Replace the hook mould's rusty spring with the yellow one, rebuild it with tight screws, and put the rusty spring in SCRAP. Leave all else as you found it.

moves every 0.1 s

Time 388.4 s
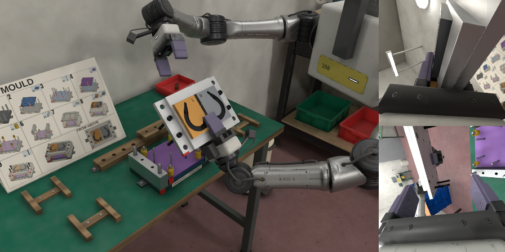C534 R489602488528562426455576547094e523607579 L510621452449429550450571550030e613638425

R475489486495501498500 L461488534
R478495481 L464487531
R483498483 L468487527
R489499489500500501500 L475488521
R495499494 L482488516
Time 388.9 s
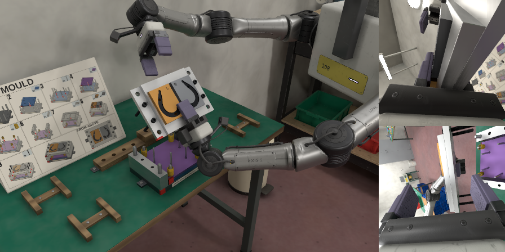C534 R480599481529558423457579543094e527599564 L493621468449430550450571550030e596637445

L489488508
hold
hold
hold
hold
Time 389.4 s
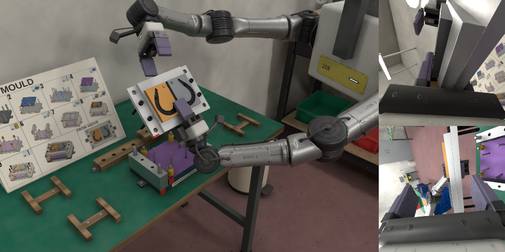C534 R480599481528558424456579543094e527599564 L492622469449429550450571550030e594637448

L496487501
R497498500
R497498501
hold
hold
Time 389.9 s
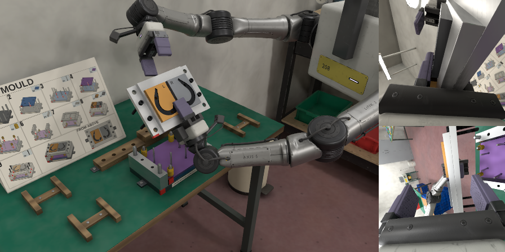C534 R480599481528558424456579543094e527599565 L492621470449429550450571550030e594637448

hold
hold
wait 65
R500501496
R503504493
R505506491
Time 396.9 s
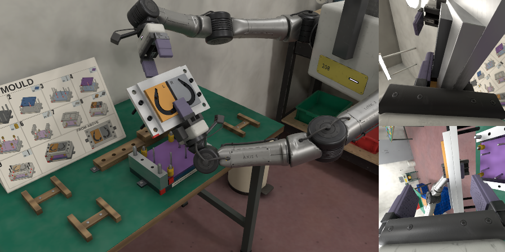C534 R481600480528558424456579544094e527601565 L492621470449429550450571550030e594637448

R506506490
R506502491
R504498492
R501495495 L497488501
R500493497 L497489502501500501500
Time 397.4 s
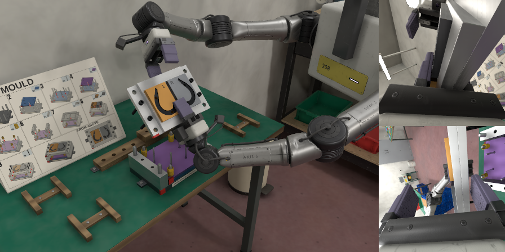C534 R485602476528558424456579544094e527603565 L492622470449429550450571550030e594637448

R497496499 L496490502498500499500
R496501501 L495491501496500497500
R494505502 L495492502493500494500
R494508503 L495493502491500492500
R494512502 L496496501490501492500
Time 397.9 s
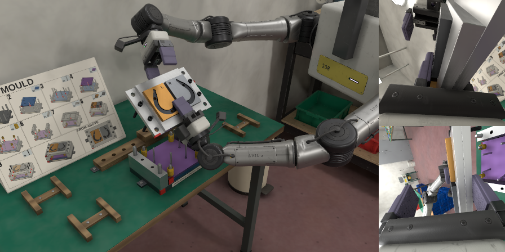C534 R484605478528558424456579544094e526605566 L491622471441442556459581541030e598634440

R494515502e498508506 L495499501490501492500e503482487
R494519502 L495502502490501492500e503482489
R495521502 L495504502491500492500e502485491
R495525501 L495508502491500492500
R496527500 L496510501490501492500
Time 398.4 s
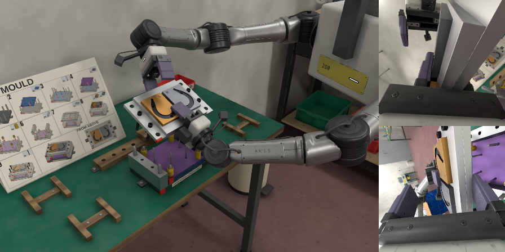C534 R482618480528558424457579544094e525612569 L491629471432466566477594524030e601627433

R496530499 L496512501490501492500
R497530498 L495513501491501492500
R497533498 L495516501491501492500
R498532498 L496516501491501493500
R498525497 L496511501494500495500
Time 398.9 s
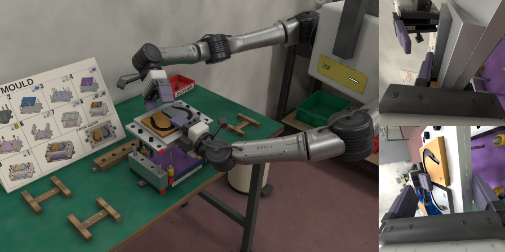C534 R481637480528558424457579544094e526624571 L491642471429494570496600504030e601621431

R498516497 L496504500496500497500
R497505497 L495497500
R497498497
hold
R498496498 L496490500501501502500
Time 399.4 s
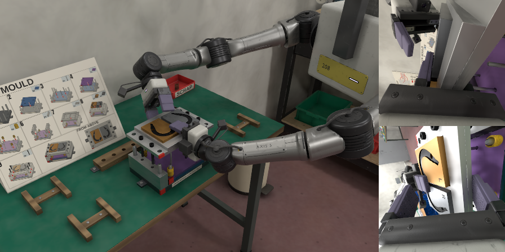C534 R481642480528558424456579544094e527626571 L491646471428501570501600500030e601620432

hold
hold
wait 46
R497496497
R496498497500500501500 L494493499502501503500
R495500497 L493496499502502504500
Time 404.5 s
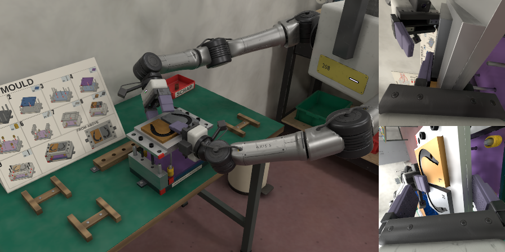C534 R481643480528559424456578544094e527626571 L490647471429501570501600500030e600621432

R496502498500500501500 L494497500
R497503498 L495497501
R498503497499500501500 L496497500
R498503496 L496498499
R498504496 L496499499
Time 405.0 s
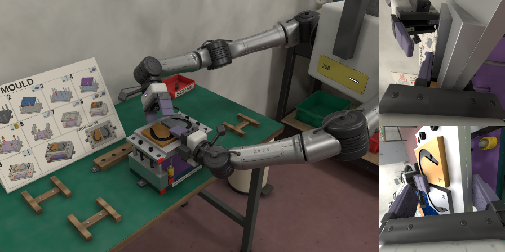C534 R481647480527559424456578544094e527628571 L490651471429500571500600500030e599624434

R498506497 L496500500
R498506497e500501501 L496500500
R498505497 L496499500
R497503497 L495498500
R497503497 L495498500
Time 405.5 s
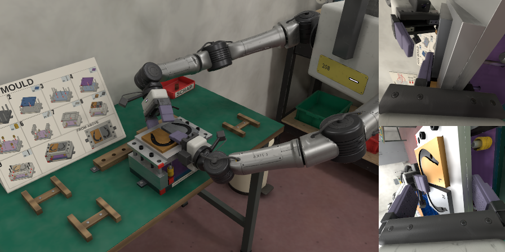C534 R481652480527559424456578544094e527630571 L490655471429500571500600500030e599627435

R497503497 L495498500
R498504497 L496498500
R498506497 L496500500
R498505497499500500500 L496499500
R497505497 L495499500
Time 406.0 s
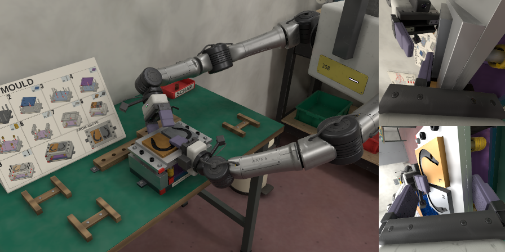C534 R481656480527558424456578544094e528632570 L490660471429500571500600500030e599630437

R497504497 L495498500
R498503497 L496497500502500501500
R498502497499500499500 L496496500
R497501497 L496496499501501502500
R497502498 L496498499501501502500
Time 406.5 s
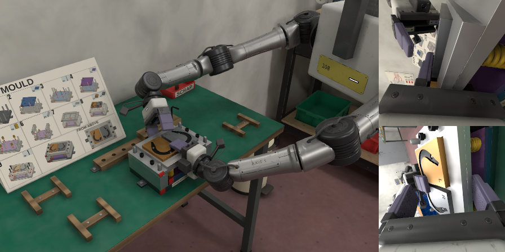C534 R481659480528558423457579544094e529633569 L490663471429501571501600499030e598632438

R497502499 L497499499e497500504
R497504500 L498500498
L498500498500500500500
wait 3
R498499500
hold
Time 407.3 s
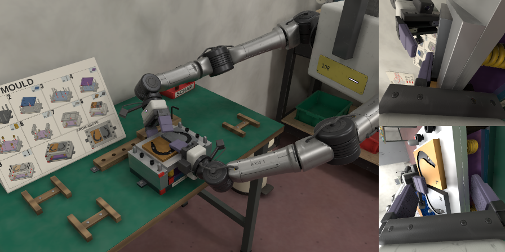C534 R480661480528557423457579543094e529634569 L490663471429500571500600500030e598632439

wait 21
L498500498500500500512
hold
hold
hold
hold
hold
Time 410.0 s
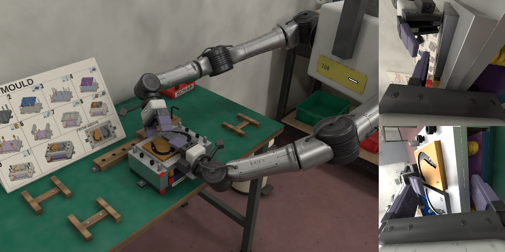C534 R480660480528557423457579543094e529634569 L489662470429500571500600500042e598631439

R498497503 L505504496
R493491509 L513503489
R490480514 L521502479
R493467514500499500500 L528501472
R501461515502499501496 L529498469501498499500
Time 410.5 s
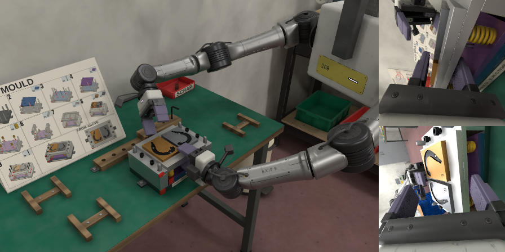C534 R477652485528557423457579543094e527630572 L498663463429500571500600500042e606631429

R512462519506499504500 L524494467503495498500
R521470526512498506480e491484541 L510487466509489495500
R529485534518497509500 L488477467517480490500
R532496539522496511470 L474473466522473485500e507495493
R534502541525496511500 L474476463524470481500
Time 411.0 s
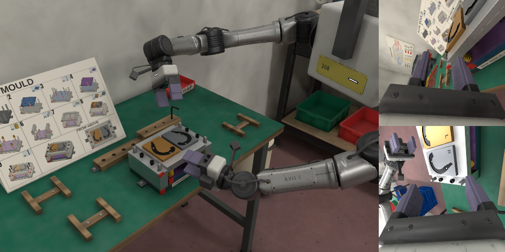C534 R489640500521578442445559559072e523622593 L498654444412498547511596525042e617628418

R534502541525496511473 L482483461524471479500
R535502540525495511500 L491491462524472477500
R534502540525495510479 L500498464524473474500e509526502
R531501539524495509500 L509504468523475472500e506518502
R526500534521496507491 L517506473522475472500e502504499
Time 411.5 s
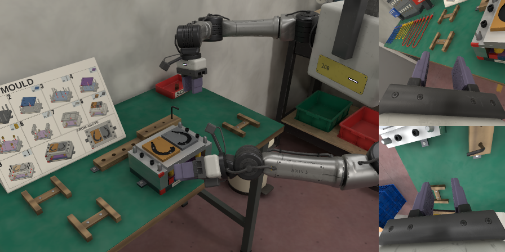C534 R507640522505599484432515572033e523614607 L495650425405531503524565572042e621635417

R519500524516497505500 L525508478521476471500e502492495
R512500514510498503500 L533508484520477469500e503484493
R506500506 L542507490519478467500e503481492
R501500501 L549505496517480466496e504481492
L554501500515481466500e503482493
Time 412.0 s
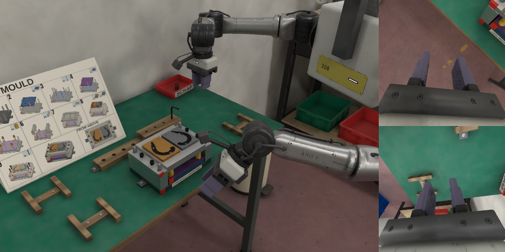C534 R512640530500600500429500571028e524611609 L516653417441580490512521597042e623628413

L557496503513483466489e505481493
R500500500 L555493506511486468500
L547491506509489473497
L535493505506492480500
L521496503504495487500
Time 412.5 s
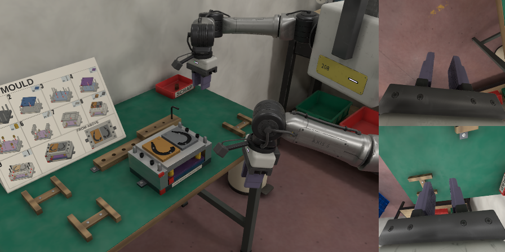C534 R512640530500600500429500571028e524611609 L542650420490599498493501600028e626621410

L509498502
hold
hold
hold
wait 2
R502501500
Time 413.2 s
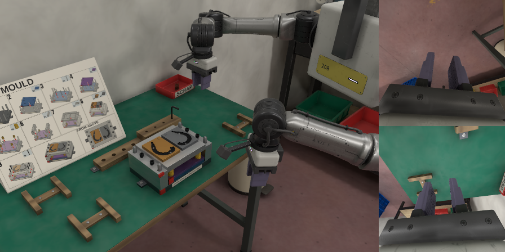C534 R512640530500600500429500571028e524611609 L545649420495600500491500600028e626621410

R503502500 L499501500
hold
hold
hold
B500500498
B500500492
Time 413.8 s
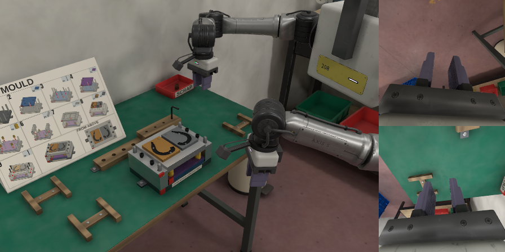C534 R513641530500600500429500571028e524612609 L544649420495600500491500600028e625621410

B500500481
B500500469
B500500458
B500500448
B500500440
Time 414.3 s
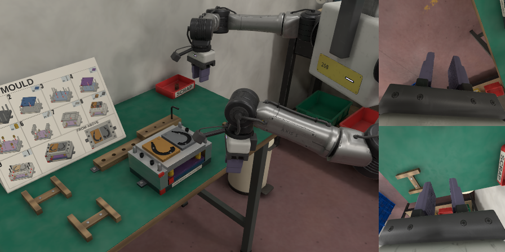C534 R512641548500600500439500579028e533612626 L529649435495600500504500600028e608621415

B500500434
B500500429
B500500424
B500500423
B500500424
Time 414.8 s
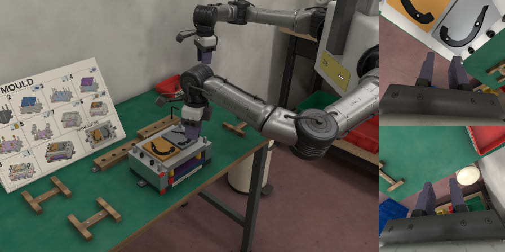C534 R518641587500600500463500593028e559612655 L503649474496600502531500595028e574621432

B500500426
B500500431
B500500437
B500500444
B500500453
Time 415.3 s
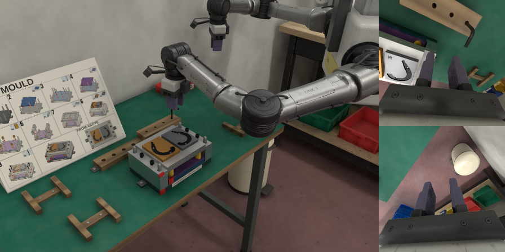C534 R532641620500600500488500599028e590612676 L490649514496600503554500584028e548621456

B500500463
B500500475
B500500487
hold
hold
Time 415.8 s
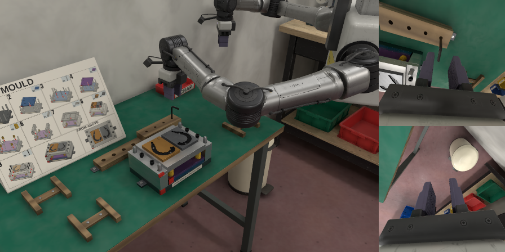C534 R539641629500600500496500600028e601612680 L487649528496600503561500579028e540621465

hold
hold
hold
L499510501499500499500
L498520501499500498497
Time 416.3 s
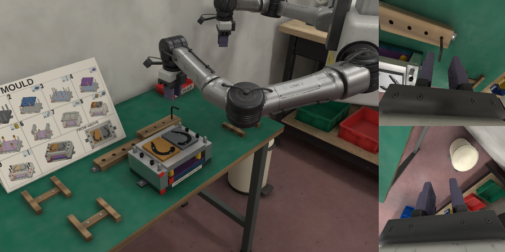C534 R539641629500600500496500600028e600612680 L487651528497600503561500579028e541621465

L498524502499500498500
L498524501
L499523500499499500500
L499522500
L500520500500500500500
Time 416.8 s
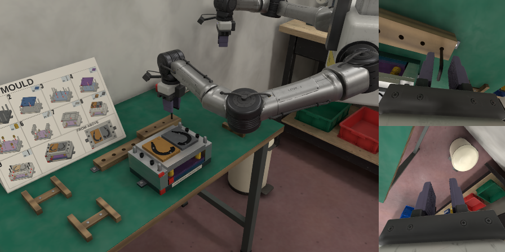C534 R539641629500600500496500600028e600612680 L486664528499600501560500580028e541627467

L500516500
L500509500
L500502500500500500493
hold
L500500500500500500482
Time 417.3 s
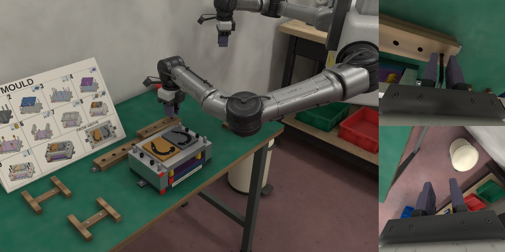C534 R539641629500600500496500600028e600612680 L486668528499600501561500580018e542629467

hold
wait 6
L500500499
hold
hold
L500493500499500499500
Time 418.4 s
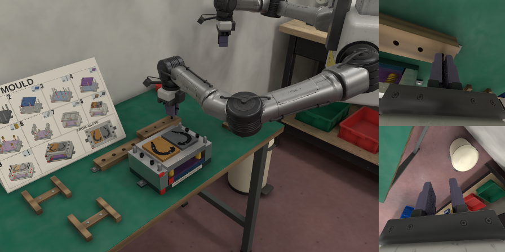C534 R539641629500600500496500600028e600612680 L486668528499600501561500580006e542629467

L499485500
L499476500499500499500
L500469500
L500462501
L500458500500499500500e496476501
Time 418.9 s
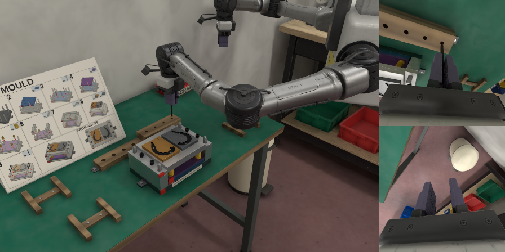C534 R539641629500600500496500600028e600612680 L486654528500600500561500580006e540623468

L502460496500491500500e498476496
L504467491500480500500e499476492
L506479485500468500500e503477483
L508489480500458500500e505484479
L509497478500453499500e508496477
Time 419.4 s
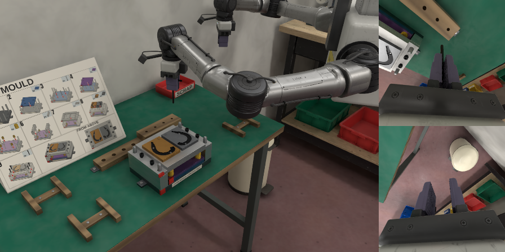C534 R539641629500600500496500600028e600612680 L489639522500600500519500598006e541611462

L509499478500451500500e509501477
L509500479500451500500e508503480
L509500479500451500500e509505480
L509501478500451499500e510502479
L509501478501451499500
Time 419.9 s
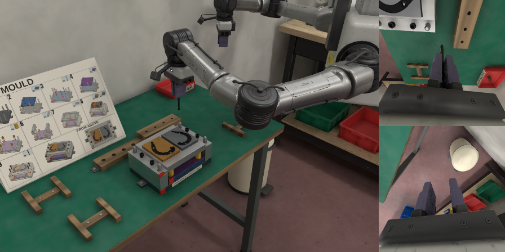C534 R539641629500600500496500600028e600612680 L494639510500600500432500574006e546612450

L509500478500452500500
L509501478500451500500
L509500479500451500500
L509501479500453500500
L507501482500461500500
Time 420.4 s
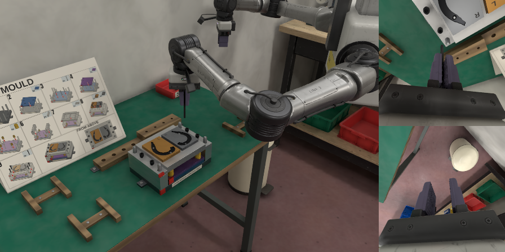C534 R539641629500600500496500600028e600612680 L499639498500600500400500491006e552614440

L505503486500470500500e509499487
L503506493500482499500
L502508497500492500500
L501506499
L500503500
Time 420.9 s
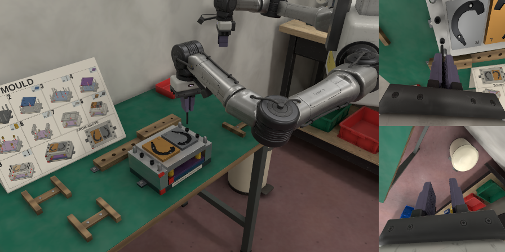C534 R539641629500600500496500600028e600612680 L501642494500600500408500462006e555615436

hold
hold
L499502500500502500500
L499505500500505499500
L499507500
